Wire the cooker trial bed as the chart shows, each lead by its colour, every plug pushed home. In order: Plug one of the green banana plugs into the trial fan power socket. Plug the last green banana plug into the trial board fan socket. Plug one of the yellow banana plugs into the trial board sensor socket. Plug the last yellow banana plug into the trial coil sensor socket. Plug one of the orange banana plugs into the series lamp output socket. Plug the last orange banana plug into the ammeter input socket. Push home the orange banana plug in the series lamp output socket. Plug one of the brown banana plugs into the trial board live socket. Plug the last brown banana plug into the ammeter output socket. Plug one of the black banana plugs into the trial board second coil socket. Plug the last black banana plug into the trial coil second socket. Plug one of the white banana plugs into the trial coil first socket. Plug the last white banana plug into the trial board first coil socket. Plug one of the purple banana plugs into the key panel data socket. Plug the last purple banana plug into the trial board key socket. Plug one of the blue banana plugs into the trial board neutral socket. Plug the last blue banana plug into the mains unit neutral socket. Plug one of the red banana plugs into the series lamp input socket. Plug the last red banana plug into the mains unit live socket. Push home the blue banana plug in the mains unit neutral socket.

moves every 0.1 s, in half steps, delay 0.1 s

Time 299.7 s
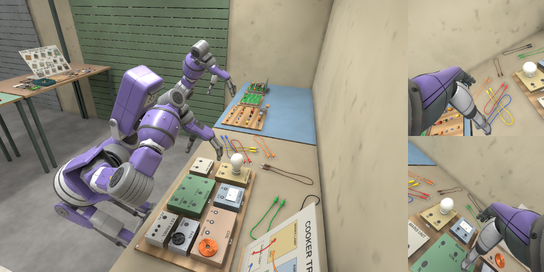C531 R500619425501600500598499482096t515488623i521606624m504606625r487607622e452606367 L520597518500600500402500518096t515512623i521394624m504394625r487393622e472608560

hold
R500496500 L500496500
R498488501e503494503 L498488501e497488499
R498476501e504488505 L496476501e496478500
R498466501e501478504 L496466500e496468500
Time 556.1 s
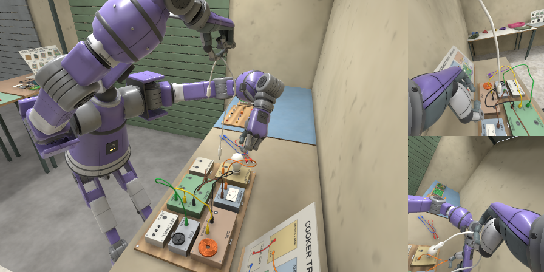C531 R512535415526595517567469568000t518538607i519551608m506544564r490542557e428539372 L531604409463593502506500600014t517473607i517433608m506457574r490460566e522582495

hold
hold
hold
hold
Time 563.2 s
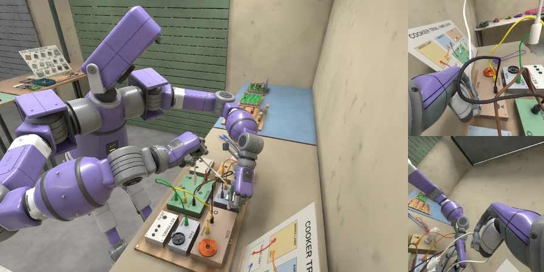C531 R498596383553574541557433548000t518538607i519551608m506544564r490542557e391596333 L521652394466594497491500600000t517464607i519447609m506455563r490457556e521598492

Re496500500 L453508507
L459506505
L469504505
L484504502
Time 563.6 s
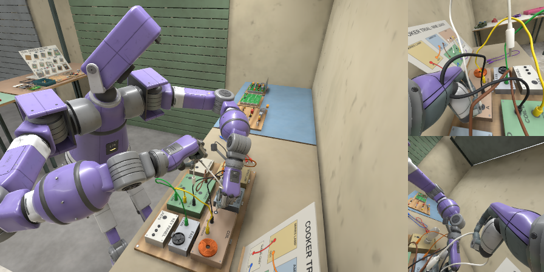C531 R498597383553574542556432547000t518538607i519551608m506544564r490542557e391596333 L513654396466594497491500600000t517464607i519447609m506455563r490457556e521598494

hold
hold
L502496500
L504494500500498502500
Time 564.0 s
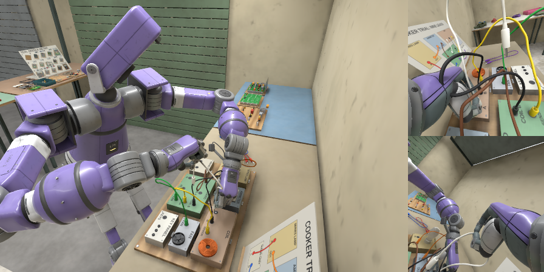C531 R498597383553574542557432547000t518538607i519551608m506544564r490542557e391596333 L511654396466594497491500600000t517464607i519447609m506455563r490457556e521598495

hold
L502502500
L500506500
L500506498
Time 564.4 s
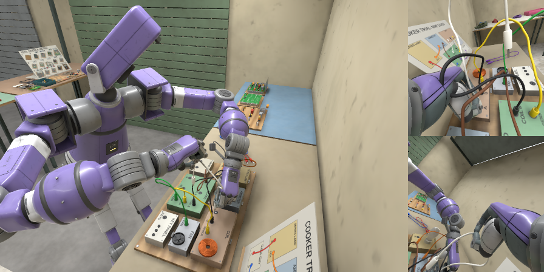C531 R498597383553574542557432547000t518538607i519551608m506544564r490542557e391596333 L512654396465594497490500600000t517464607i519447609m506455563r490457556e521598495

L500506500
L500506500
hold
L500502500
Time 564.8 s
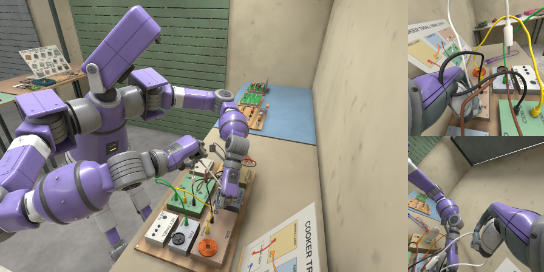C531 R498597383553574542557432547000t518538607i519551608m506544564r490542557e391596333 L512655396465594497490500600000t517464607i519447609m506455563r490457556e521599494

hold
hold
L500496500
L500492500
L500488500
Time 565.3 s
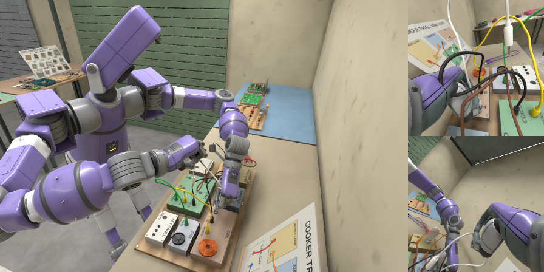C531 R498597383553574542557432547000t518538607i519551608m506544564r490542557e391596333 L512654396465594497490500600000t517464607i519447609m506455563r490457556e521598495

L500486500
hold
hold
hold
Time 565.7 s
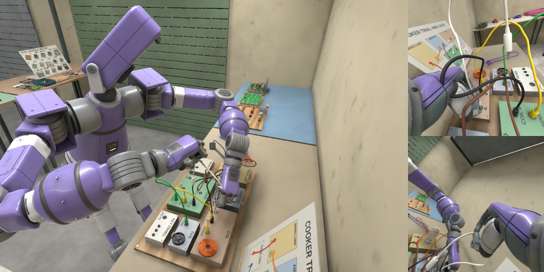C531 R498597383553574542557432547000t518538607i519551608m506544564r490542557e391596333 L512652396465594497490500600000t517464607i519447609m506455563r490457556e521598495

L498500500496500496500
L498502500495500489500
L498504502495500487500
L498502500493500489500
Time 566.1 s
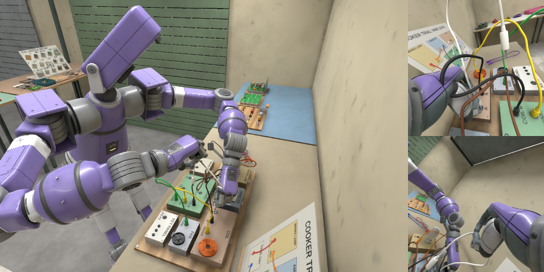C531 R498597383553574542557432547000t518538607i519551608m506544564r490542557e391596333 L512653396470595495490502599000t517464607i519447609m506455563r490457556e521598496

L498502500493502489500
L498504502495500489500
L498506502
L500508500498500498500
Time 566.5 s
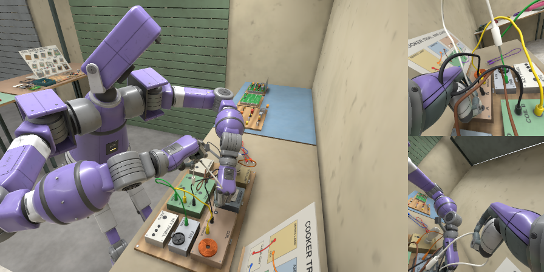C531 R498597383553574542557432547000t518538607i519551608m506544564r490542557e391596333 L512653396477597491491507599000t517464607i519447609m506455563r490457556e520598498

L500508500
L500508500
L500508500
L500506500
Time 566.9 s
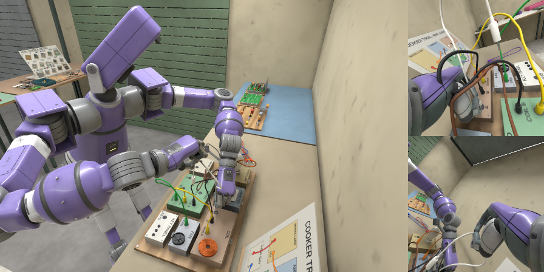C531 R498597383553574542557433547000t518538607i519551608m506544564r490542557e391596333 L512655396477597490491508599000t517464607i519447609m506455563r490457556e520598498

hold
hold
L500508500
L500516500
L498522502
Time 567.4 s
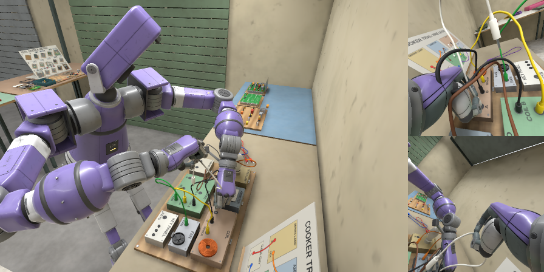C531 R498597383553574542557432547000t518538607i519551608m506544564r490542557e391596333 L512656396477597490491508599000t517464607i519447609m506455563r490457556e520599498

L498524504t501493497i502507496
L497526506t501492496i502508495
L495530506t501491497i502509495
L495536506t501491496i500510494e500504496
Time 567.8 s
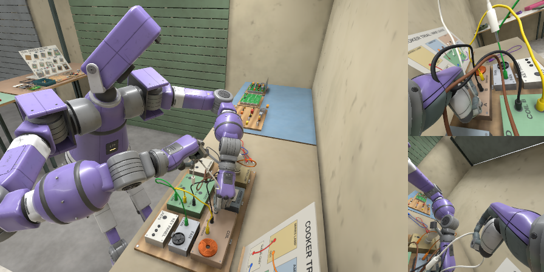C531 R498596383553574542557432547000t518538607i519551608m506544564r490542557e391596333 L512659396477597489491509599000t518464605i521447608m506455563r490457556e520600498

L493536505t501490496i498511494
hold
Lt504491499
hold
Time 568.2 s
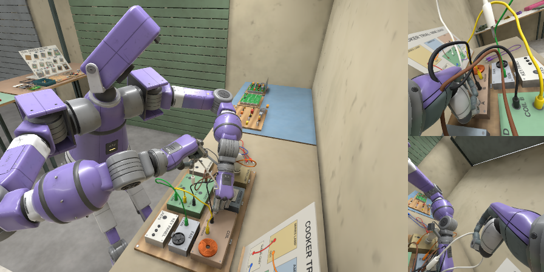C531 R497596383553574542556432547000t518538607i519551608m506544564r490542557e391596333 L511661396478597489491509599000t514462602i521450605m506455563r490457556e520600498

L502528502
L504516500
L504504498
R504500498 L504494496
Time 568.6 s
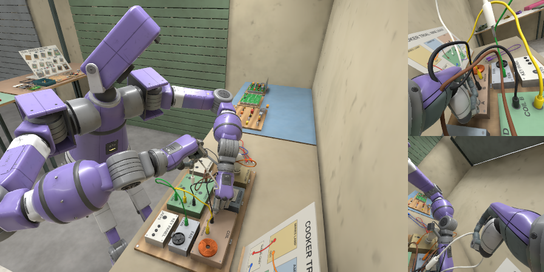C531 R497596383553574542556432547000t518538607i519551608m506544564r490542557e391596333 L511660396478597489491509599000t514461603i521451605m506455563r490457556e520599498

L505490494
L505490494t505491497i501508495
Lt504490496i501508494
hold
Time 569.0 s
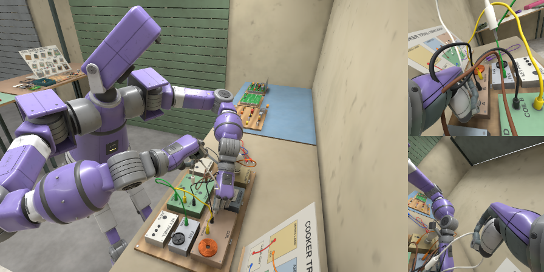C531 R498596383553574542557433547000t518538607i519551608m506544564r490542557e391596333 L511659396477597491491507599000t515461605i520452607m506455563r490457556e520599497

L506494497t504489495i502508493
hold
L504498496t504495497i501502496m500500502r500501502
L504500498t503504500i499490499m500501504r500501505
Lt502511501i497482500m500501509r500503509
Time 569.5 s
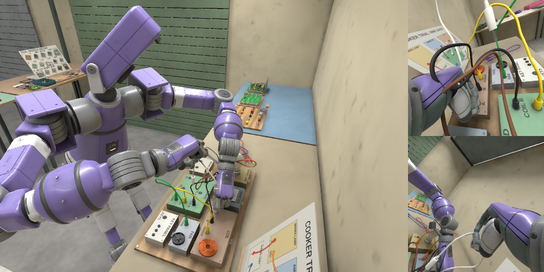C531 R498596383553574542556432547000t518538607i519551608m506544564r490542557e391596333 L511659396477597491491507599000t515461605i520452607m506455564r490458557e520599498

Lt501513503i498481501m500499507
Li498487501m500499504r500501505
L498498500t500504500i499496500m500500502
Lt500501499m500501503
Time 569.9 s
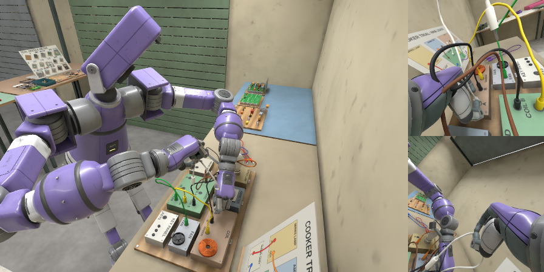C531 R498596383553574542557432547000t518538607i519551608m506544564r490542557e391596333 L511659396477597490491508599014t517472607i518433608m506455571r490460565e520599498

R500500500500502500500 L504496500i500501500m500501503
R505498507500504500500 L523490497i500501500
R513496513500506500500 L541482495
R520494522500508502500 L549478495
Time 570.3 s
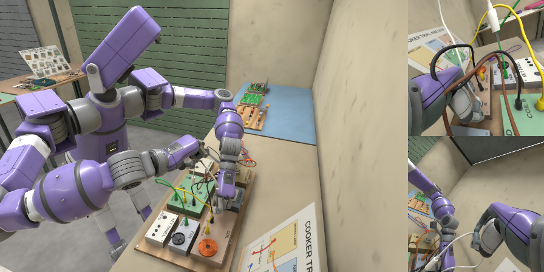C531 R498596383553574541557432547000t518538607i519551608m506544564r490542557e391596333 L513658396477597490491508599014t517473606i517432608m506456574r490460566e520599497

R523494527500512502500 L551474496
R528494533500516502500 L553466494
R532492536502516502500 L555456494
R529492531502514500500i501494497 L538452498
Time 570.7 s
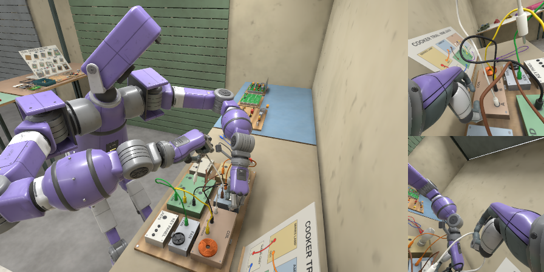C531 R505595390556575536563433540000t518538607i519551608m506544564r490542557e397583334 L525651394477597490491508599014t517473606i517433608m506456574r490460566e521597495

R519496528500510502500i501495497r500501499e519436510 L516454500
R515496526500510502500e525490509 L506454501
R519496524502512502500e530534505 L506452501e502476500
R529496527502516502500e543560511 L506432501
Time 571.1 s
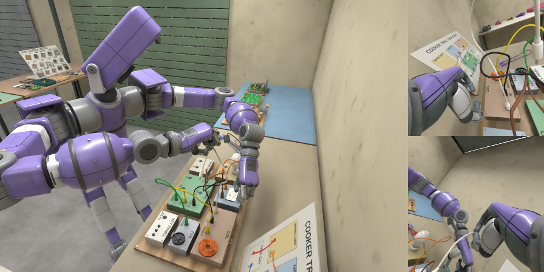C531 R509594395558575532566434536000t518538607i519551608m506544564r490543556e400577335 L529642394477597490491508599014t517473606i517433608m506456574r490460566e521595495

R536492536500520502500 L506412505
R536494538500520502500t500507496i501494496 L507412523503496506500
R534492538502518500500t501508496i502493496 L515418544505492513500
R529494531502516500500t501507496m500501499 L521444567504490515500
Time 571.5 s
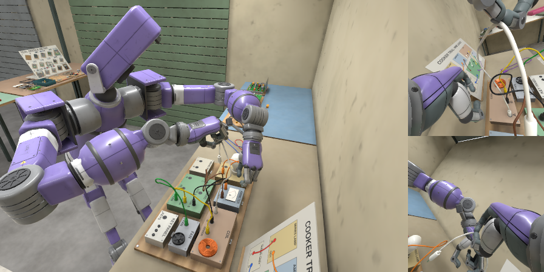C531 R517593403560576524572435525000t518538607i519551608m506544564r490543556e414589340 L531623398475596491489506599014t517473606i517433608m506456574r490460566e521587497

R523496527500514500500t500505497i500495497 L521466583504488515500
R518498520500510500500t498506496 L517482584505490513500
R514500516500506500500m500500501 L512490574503494510500
R507500507500504500500 L510496557503496506500
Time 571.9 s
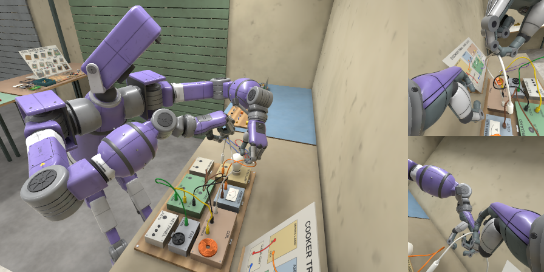C531 R521592408562576519574435518000t518538607i519551608m506545563r490543556e421591345 L535616414466594491481502598014t517473606i517433608m506456574r490460566e517586510

L507498543504498504500
R500500500 L503500525502498502500
L501500510
L500500502
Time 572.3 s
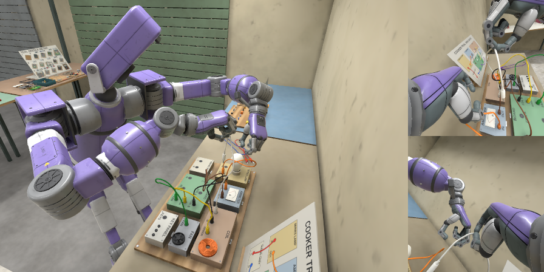C531 R522592409562576518574435517000t517538607i519551608m506545564r490543556e422592345 L536615422464593492479500598014t517473606i517433608m506456574r490460566e515586514

hold
hold
hold
hold
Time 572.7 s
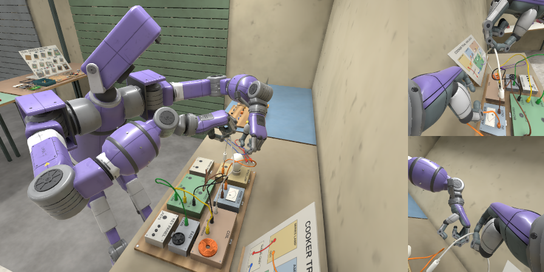C531 R522592409562576518574435517000t517538607i519551608m506545564r490543556e422592345 L536615423464593492478500598014t517473606i517433608m506456574r490460566e515586514

hold
L485504494508500501500
L469506490514500500500
L459508487518500500500
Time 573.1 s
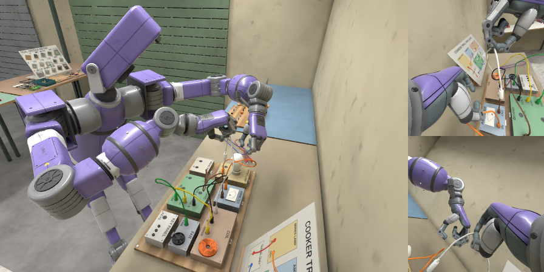C531 R522592409562576518574435517000t517538607i519551608m506545564r490543556e422592345 L535616422463593494478498598014t517473606i517433608m506456574r490460566e515586513

L455508489518500500500e505492491
L455506489512500499500e502488496
L457504489e500492500
L461502492502500500500
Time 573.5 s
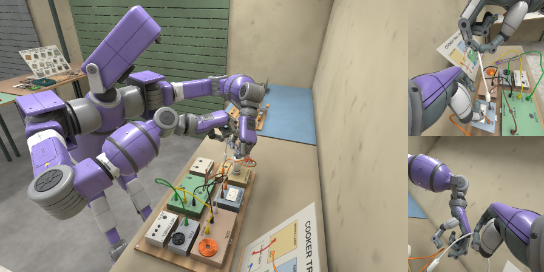C531 R522592409562576518574435517000t517538607i519551608m506545564r490543556e422592345 L526617420464593504478487597014t517473606i517433608m506456574r490460566e516584511

L469502492
L482500496
hold
L500500500
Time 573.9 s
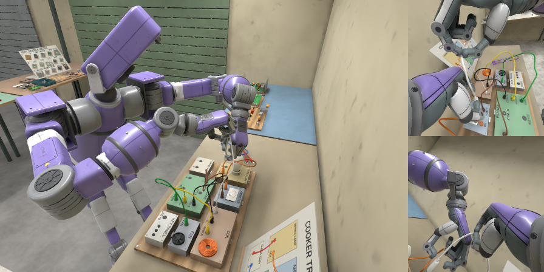C531 R522592409562576518574435517000t517538607i519551608m506545564r490543556e422592345 L519618419464593505478486597014t517473606i517433608m506456574r490460566e516584511

hold
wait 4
L502500500t500495500i500505500
L504500502
Li500505500
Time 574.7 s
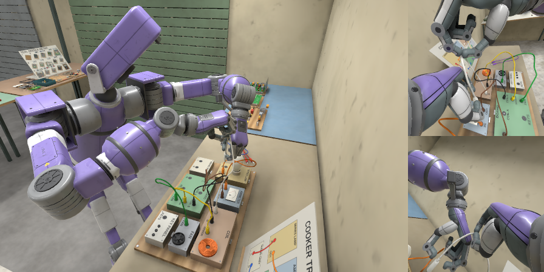C531 R522592409562576518574435517000t517538607i519551608m506545564r490543556e422592345 L519618419464593505478486597013t517473606i517434608m506456574r490460566e516584511

Li500505500
Lt500499500i500505500
Lt500498500i500505500
Lt500497500i500505500
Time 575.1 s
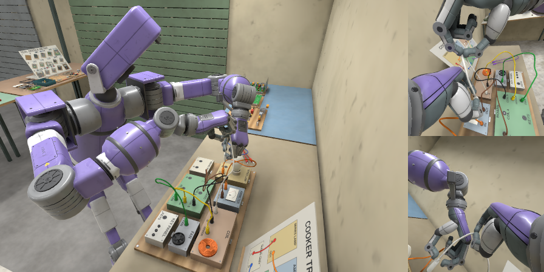C531 R522592409562576518574435517000t517538607i519551608m506545564r490543556e422592345 L519618419464593505478486597005t517468606i518440608m506456574r490460566e516584511

Lt500497500i500505500
Lt501497500i501505500
Lt500497500i500505499
Lt500497500
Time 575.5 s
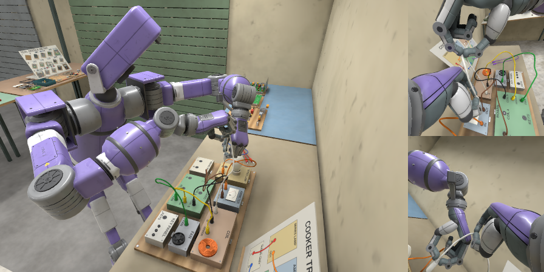C531 R522592409562576518574435517000t517538607i519551608m506545564r490543556e422592345 L519618419464593505478486597000t517465606i519446608m506456574r490460566e516584511

Lt500499499i500503499
Lt501495497i502506496m500500498r500500498
Lt501491495i502510494m500500497r500500497
Lt501490495i502510494m500500497
